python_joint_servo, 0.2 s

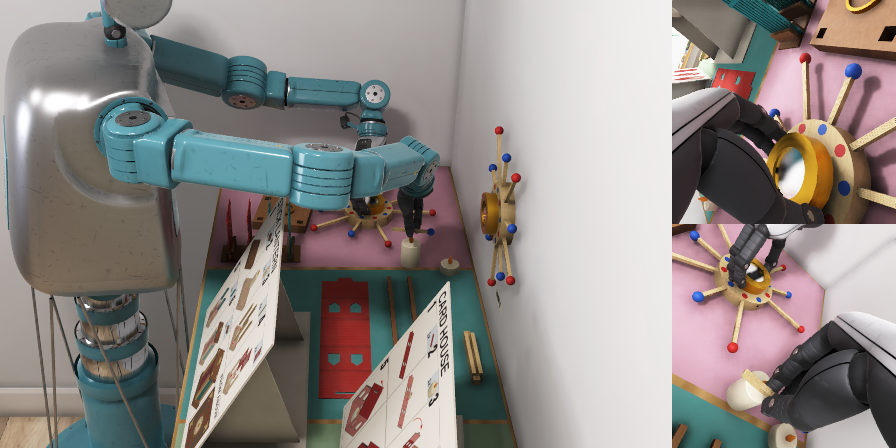R joints 100 40 -110 82 110 -39 -31, 576 -168 102, 2 -4 -100, 46 89 -3, 1, tips 15 38 124, 21 54 126, 4 54 126. L joints 71 2 -44 33 79 -90 -118, 571 53 39, 19 -18 -97, 67 74 0, 62, tips 15 -8 124, 21 -85 125, 3 -84 125. Torso joints 287. Base. Camera -50 -1600 1067, 27 81 -52, 95 -31 1
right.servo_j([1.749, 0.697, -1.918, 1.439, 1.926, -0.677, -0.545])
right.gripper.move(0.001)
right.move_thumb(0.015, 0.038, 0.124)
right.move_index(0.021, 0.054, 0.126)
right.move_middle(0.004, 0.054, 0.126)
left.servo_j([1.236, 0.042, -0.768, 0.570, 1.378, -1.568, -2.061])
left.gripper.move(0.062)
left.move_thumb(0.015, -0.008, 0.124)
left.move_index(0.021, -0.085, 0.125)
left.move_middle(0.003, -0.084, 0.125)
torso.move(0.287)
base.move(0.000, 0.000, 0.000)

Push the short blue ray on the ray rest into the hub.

right.servo_j([1.789, 0.581, -2.002, 1.421, 1.802, -0.545, -0.210])
right.gripper.move(0.000)
right.move_thumb(0.017, 0.056, 0.117)
right.move_index(0.020, 0.041, 0.120)
right.move_middle(0.004, 0.049, 0.123)
left.servo_j([1.235, 0.030, -0.776, 0.537, 1.368, -1.553, -2.081])
left.gripper.move(0.047)
left.move_thumb(0.018, -0.030, 0.122)
left.move_index(0.021, -0.072, 0.125)
left.move_middle(0.004, -0.076, 0.124)
